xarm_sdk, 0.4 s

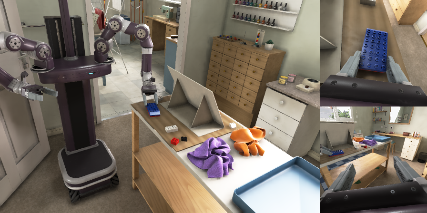R 312 -206 991, 76 65 -7, 65 -73 20, 94. L 378 373 838, 74 -21 -64, -27 -96 0, 63. Base. Camera 1502 -281 1549, -73 47 -49, 52 86 5
right.set_servo_cartesian([311.9, -206.2, 990.5, 108.9, -77.5, 112.0])
right.set_gripper_position(850)
left.set_servo_cartesian([377.6, 372.7, 838.0, -179.9, -50.0, -15.9])
left.set_gripper_position(565)
base.move(0.0, 0.0, 0.0)

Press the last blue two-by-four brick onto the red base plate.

right.set_servo_cartesian([312.3, -205.6, 991.0, 108.5, -77.4, 112.4])
left.set_servo_cartesian([378.3, 372.7, 837.3, -179.8, -50.0, -15.9])
left.set_gripper_position(693)
base.move(-0.2, 0.2, 0.0)
